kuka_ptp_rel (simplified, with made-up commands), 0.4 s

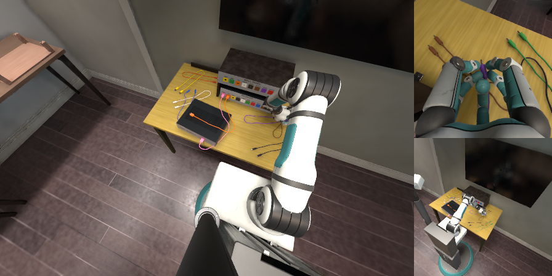R joints -6 59 92 104 -47 98, 681 -110 828, 26 -69 -68, -80 24 -55, 23, tips 0 -22 147, 21 -7 147, 10 10 147, 12 -17 93, -7 -3 142. Torso joints 714. Base. Camera 0 210 1637, 39 16 -91, 37 -93 0

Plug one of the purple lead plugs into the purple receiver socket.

PTP_REL {A1 -3.21, A2 -9.15, A3 8.19, A4 -8.65, A5 -5.57, A6 4.76}
GRIP(7.6)
